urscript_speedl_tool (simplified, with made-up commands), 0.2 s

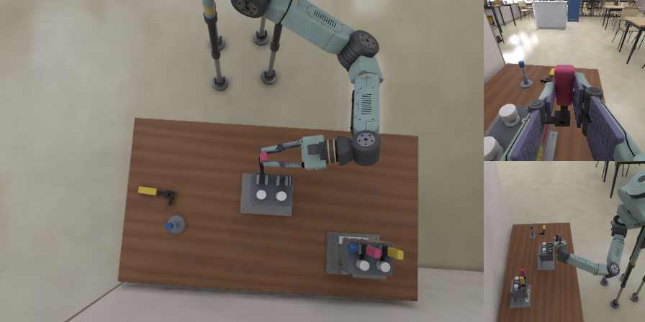R 78 893 116, -95 30 -5, -5 0 100, 22. Base. Camera 1146, 0 99 12, 100 0 0

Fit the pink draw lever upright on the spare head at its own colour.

speedl(in_tool([-0.003, -0.062, -0.007, 0.00, 0.00, 0.00]), a=5)
rq_move(255)
set_base([0.000, 0.000, 0.00])
